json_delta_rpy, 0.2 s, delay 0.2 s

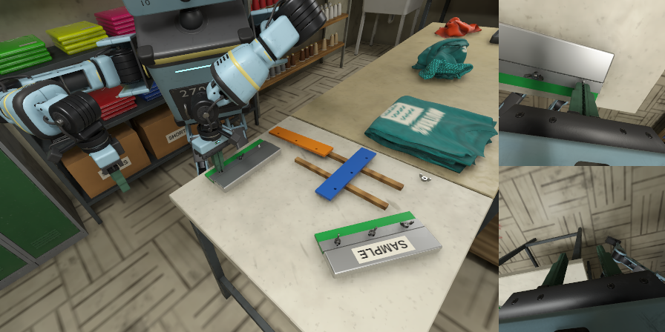R 471 -279 121, 1 0 -100, -86 -51 0, 55. L 411 -16 44, 0 0 -100, 51 -86 0, 2. Base. Camera 1019 5 566, -74 9 -67, 21 97 -11

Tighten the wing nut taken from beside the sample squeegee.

{"left": {"position": {"x": -0.4, "y": 0.1, "z": 0.1}, "rotation": {"roll": 0.1, "pitch": 0.0, "yaw": -25.0}, "grip": 0.01}}
